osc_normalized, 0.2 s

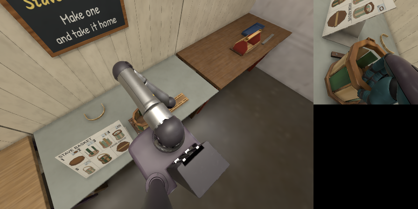R 295 -72 160, 8 2 -100, 49 87 5, 8, tips 15 33 124, 20 57 125, 1 56 125, -13 55 122, -27 55 108. Base. Camera -7 114 1033, 37 -29 -88, -61 -79 0

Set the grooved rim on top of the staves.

[0.003, 0.000, -0.015, 0.000, -0.002, 0.013, 1.00, 0.000, 0.000, 0.000, 0.000, 0.000, 0.000, 0.004, -0.015, -0.013, 0.000, 0.000, 0.000, 0.000, 0.000, 0.000, 0.000, 0.000, 0.000]
